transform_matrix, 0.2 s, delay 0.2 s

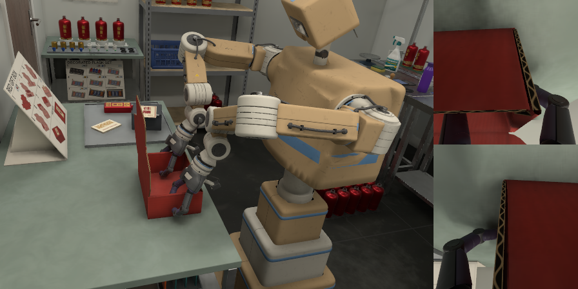R 454 -145 6, 49 2 -87, -1 100 1, 24, tips 0 -20 130, 0 21 133. L 456 74 19, 49 -1 -87, 1 100 -1, 23, tips 0 20 129, 0 -20 129. Base. Camera 640 884 685, -31 -83 -47, -95 30 10
right matrix: -0.871 -0.006 0.491 0.454 0.002 1.000 0.015 -0.145 -0.491 0.014 -0.871 0.006; gripper: 0.024; thumb: 0.000 -0.020 0.130; index: 0.000 0.021 0.133
left matrix: -0.871 0.008 0.492 0.456 0.002 1.000 -0.012 0.074 -0.492 -0.009 -0.870 0.019; gripper: 0.023; thumb: 0.000 0.020 0.129; index: 0.000 -0.020 0.129
base: 0.000 0.000 0.000

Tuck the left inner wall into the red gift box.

right matrix: -0.857 -0.006 0.515 0.454 -0.008 1.000 -0.002 -0.144 -0.515 -0.005 -0.857 -0.007; gripper: 0.028; index: 0.000 0.024 0.135
left matrix: -0.857 0.008 0.514 0.456 0.006 1.000 -0.006 0.079 -0.514 -0.002 -0.857 0.014; gripper: 0.008; thumb: 0.000 0.012 0.125; index: 0.000 -0.006 0.123
